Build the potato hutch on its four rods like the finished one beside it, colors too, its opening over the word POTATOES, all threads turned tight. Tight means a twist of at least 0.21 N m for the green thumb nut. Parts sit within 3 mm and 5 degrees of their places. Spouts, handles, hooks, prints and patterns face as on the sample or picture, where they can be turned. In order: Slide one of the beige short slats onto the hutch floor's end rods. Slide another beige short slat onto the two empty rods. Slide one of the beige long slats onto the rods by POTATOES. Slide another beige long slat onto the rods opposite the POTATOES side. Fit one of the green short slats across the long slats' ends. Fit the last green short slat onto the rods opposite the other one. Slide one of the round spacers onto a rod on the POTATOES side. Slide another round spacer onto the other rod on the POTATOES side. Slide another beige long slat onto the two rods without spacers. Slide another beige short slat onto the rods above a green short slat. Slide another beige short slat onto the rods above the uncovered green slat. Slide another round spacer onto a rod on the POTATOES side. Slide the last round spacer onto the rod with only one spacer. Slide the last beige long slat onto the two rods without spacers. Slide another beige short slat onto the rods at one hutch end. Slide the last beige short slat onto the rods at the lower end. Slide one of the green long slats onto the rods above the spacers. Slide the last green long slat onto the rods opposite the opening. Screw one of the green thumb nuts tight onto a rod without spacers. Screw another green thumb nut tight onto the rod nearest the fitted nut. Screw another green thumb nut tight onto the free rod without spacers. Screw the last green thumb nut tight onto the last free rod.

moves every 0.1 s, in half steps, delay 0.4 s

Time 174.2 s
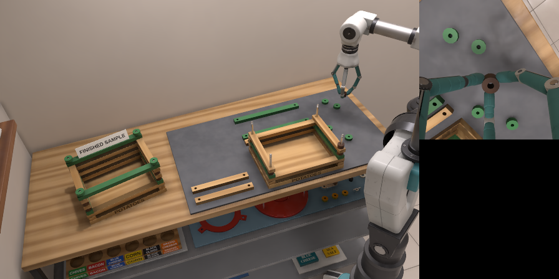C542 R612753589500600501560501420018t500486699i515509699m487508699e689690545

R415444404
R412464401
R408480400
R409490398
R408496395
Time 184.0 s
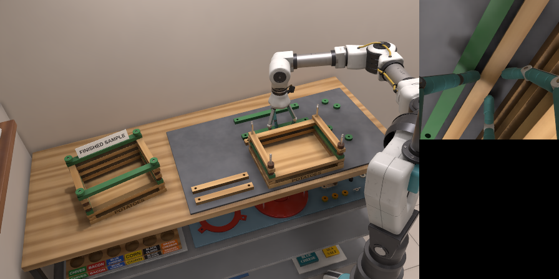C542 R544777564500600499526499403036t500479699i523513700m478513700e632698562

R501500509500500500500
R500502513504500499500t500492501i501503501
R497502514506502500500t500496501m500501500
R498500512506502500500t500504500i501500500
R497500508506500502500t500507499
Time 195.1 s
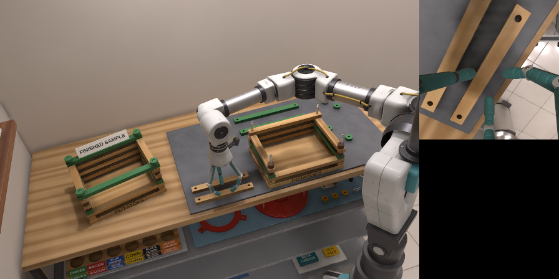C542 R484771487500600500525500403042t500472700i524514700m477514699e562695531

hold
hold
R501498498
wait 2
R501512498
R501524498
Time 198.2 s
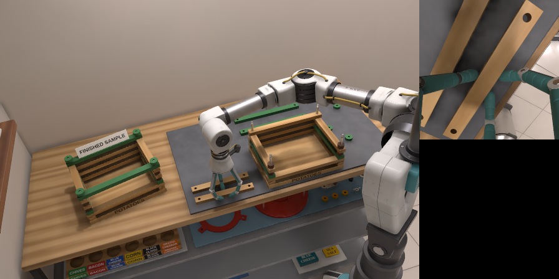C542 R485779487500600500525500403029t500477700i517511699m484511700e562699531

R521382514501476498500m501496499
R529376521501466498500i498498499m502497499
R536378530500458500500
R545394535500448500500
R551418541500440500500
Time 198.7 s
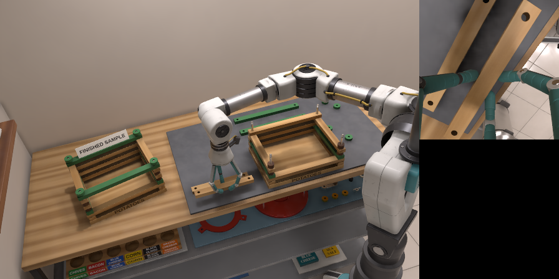C542 R485768488500600500529500404028t500477700i517511699m485510699e563693532

R557440543501436498500
R558454546501434498500
R559460544501432498500
R559462544500432500500
R556466545500432500500
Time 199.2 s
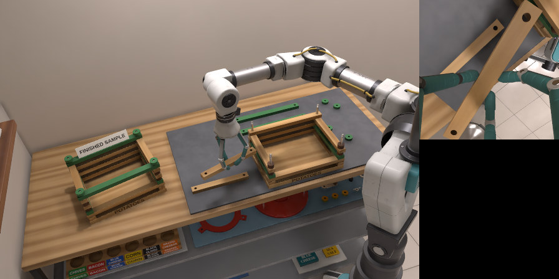C542 R493745495499600500557500418028t500477700i516511699m485510699e570682539

R558472546500432500500
R558480546501432498500
R558488546501432498500
R556494545501432498500
R556498545500434500500i499496499
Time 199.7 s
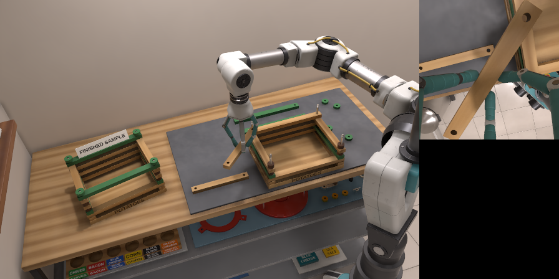C542 R505737505500600500589500455028t500477700i516511699m485510699e582679547

R550504539500440500500
R540512531500452500500
R527514518501468498500
R514510509501482498500
hold
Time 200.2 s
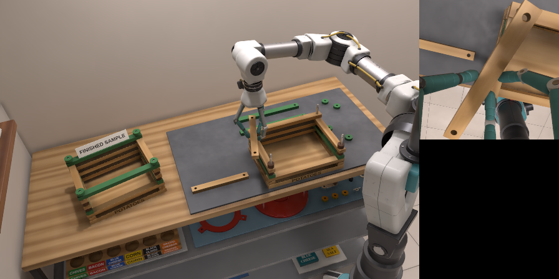C542 R517734515500600500600500502028t500477700i516511699m485510699e595680554

R501500498500498500500
hold
hold
hold
R499496496
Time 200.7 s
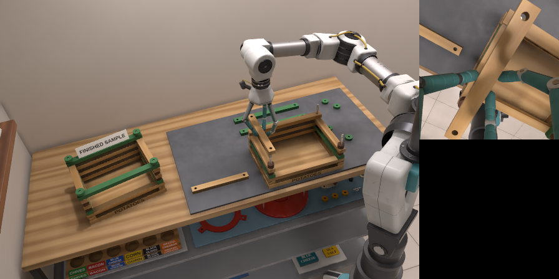C542 R523737520501600499597500526028t500477700i517510699m485511699e601682557

hold
R500496494
hold
R499496496
Ri498498500
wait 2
R499502496501500503500
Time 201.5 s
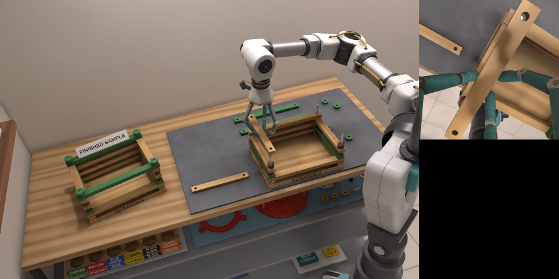C542 R523737520500600499597500525028t500477700i517510699m485511699e601682557

R501506496502502507500
R501510496
R501512498
R501512496502500501500
R499512496
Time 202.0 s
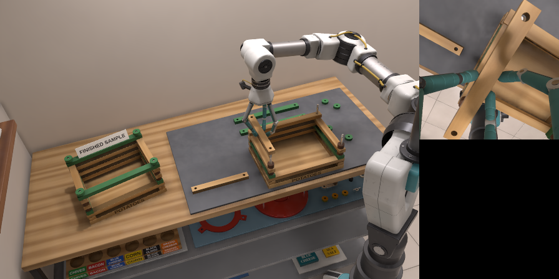C542 R523737520500600500597500525028t500477700i516511699m485511699e601682557

hold
hold
R501500498
hold
hold
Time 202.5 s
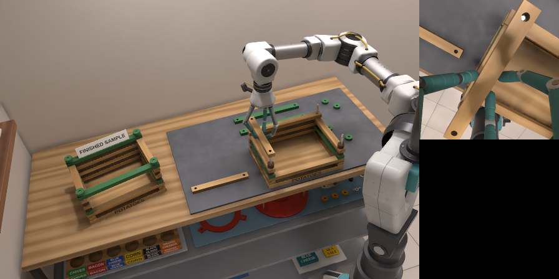C542 R522740520497600501597502525028t500477700i516511699m485511699e603683557

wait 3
R501498498
hold
hold
R499504496502500501500
R499508496504498501500
R499514496
R501514496
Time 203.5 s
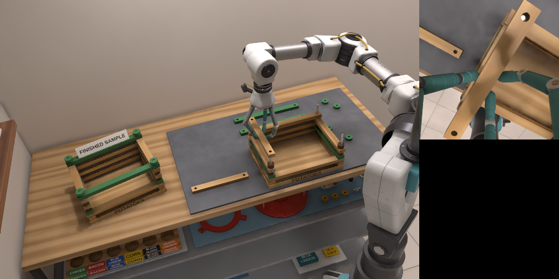C542 R523740520498600501597502525028t500477700i516511699m485511699e603684557

R501512496
hold
hold
hold
R501512498
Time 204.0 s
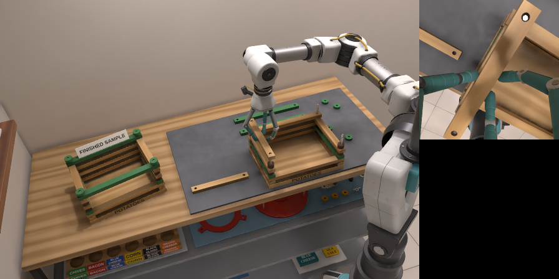C542 R522743520497600502597502526028t500477700i516511699m485511699e603684557

R501528498
R501538498
R501536496
R501522496
hold
hold
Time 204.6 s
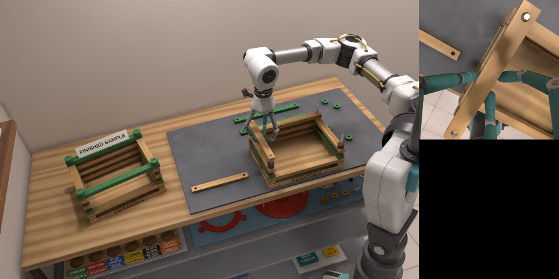C542 R523745520497600502597502526028t500477700i516511699m485511699e603686558

hold
hold
Rt500502500i499499500m501498500
Rt500501500i500500501m500500501
Rt500499500i501500500m499501500
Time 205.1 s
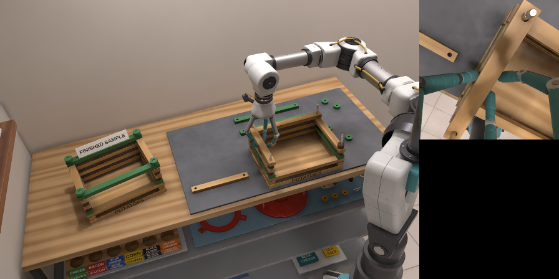C542 R523750520497600502597502526028t500477700i516511699m485511699e604688558

Rt500498500i502501500m498501500
Ri503501499
Rt500497500m497501500
Ri505502500m494502500
hold
Ri504501500m496501500
Rt500500499m498500500
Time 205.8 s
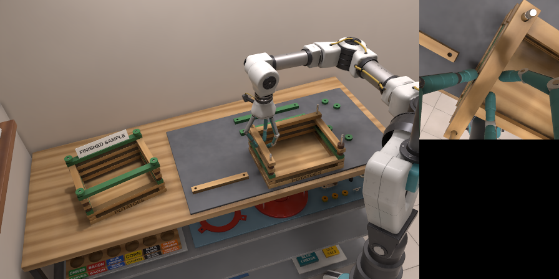C542 R523750520497600502597502526032t500475700i518512700m483512699e604688558

R499488497
R499470497
R486456491500514500500
R466454482498536499500
R444464472497558501500
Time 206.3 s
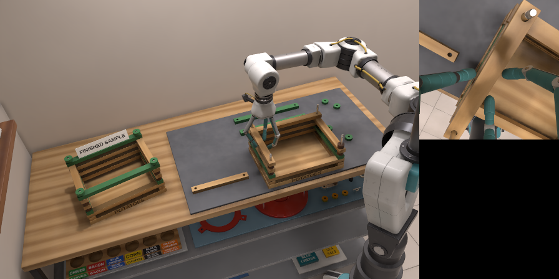C542 R523750520497600502597502526041t500473700i523514699m477514699e604688558

R430480464498574499500e433482472
R424496462498582499500
R422510462498584499500
R420528461497586501500
R420550461497586501500
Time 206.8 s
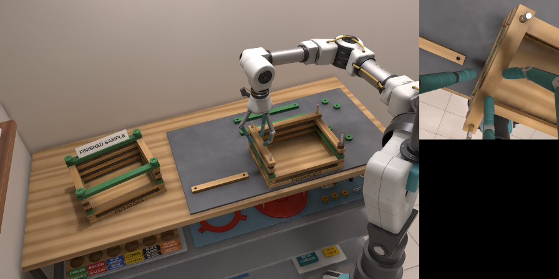C542 R518743518497600502600503510042t500473699i524514699m477513699e598685556

R420570461497586501500
R420582461498586499500
R422588462500586500500
R424590462500584500500
R432580465500576500500
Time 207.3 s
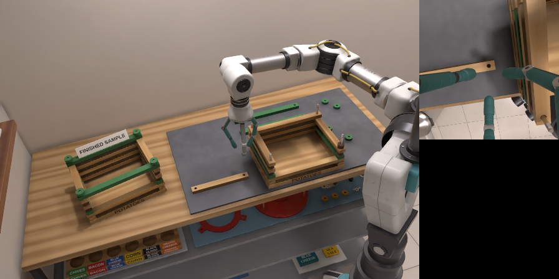C542 R502747511499600501587501451042t500473699i524514699m477513699e582685548

R444566472500562500500
R461544480500544500500
hold
R492508493
hold
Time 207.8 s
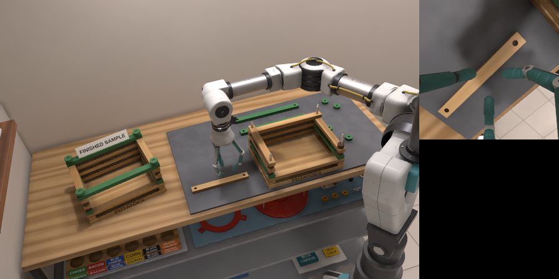C542 R486765503500600500544500410042t500473699i524514699m477513699e568694537

hold
hold
R501510498
R501524498
R501534498
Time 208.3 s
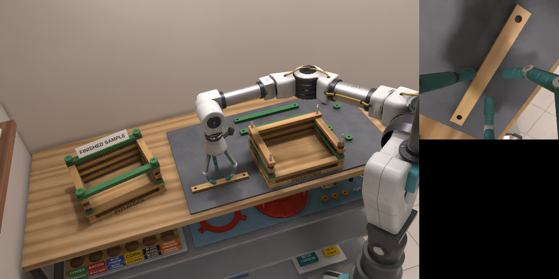C542 R481771501501600500525500403042t500473699i524514699m477513699e564697533

R501534496
R501532496
R501526496
R501516498
hold
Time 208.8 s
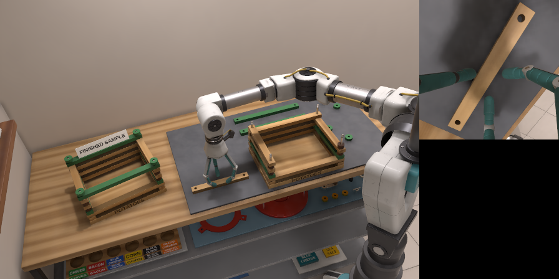C542 R481775501500600500526500403042t500473699i524514699m477513699e564699533

hold
hold
Rt500502500i498499500m502499500
Rt500504500i496498500m504498500
hold
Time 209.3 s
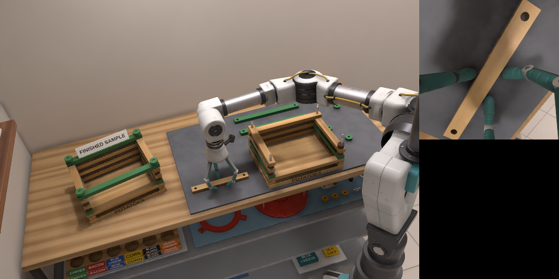C542 R481779501500600500526500403042t500473699i524514699m477513699e564701532

Rt500504500i496498500m504498500
Rt500504500i496498500m504498500
Rt500499500i496497500m504497500
Ri496497500m499500500
Ri496497500
Ri496497500
Ri495497500
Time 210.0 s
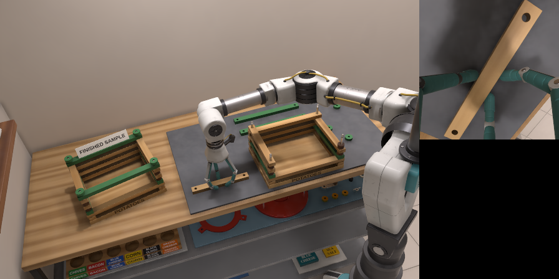C542 R481779501500600500526500403031t500477700i518512700m482511700e564701532

Ri495496500
Rt500501500i498498499m502499500
R501496498t500504499i497497498m504497499
R501480498i498497498
R501456498t500505499m503498499
